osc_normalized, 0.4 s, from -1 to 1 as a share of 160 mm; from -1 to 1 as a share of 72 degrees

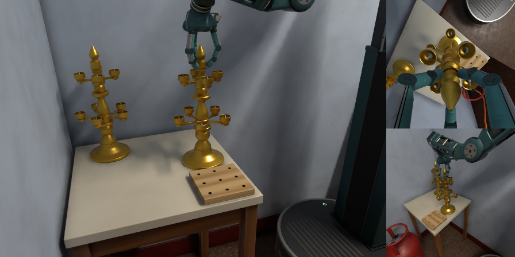R 611 -61 1063, 0 0 -100, -11 99 0, 32, tips 0 -24 152, 21 12 152, -21 12 152. Base. Camera 893 815 1252, -25 -88 -41, -96 29 -3

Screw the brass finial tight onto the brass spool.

[0.000, 0.000, 0.000, 0.000, 0.000, 0.611, 0.49, 0.000, -0.010, 0.000, 0.008, 0.005, 0.000, -0.006, 0.004, 0.000, 0.000, 0.000, 0.000]
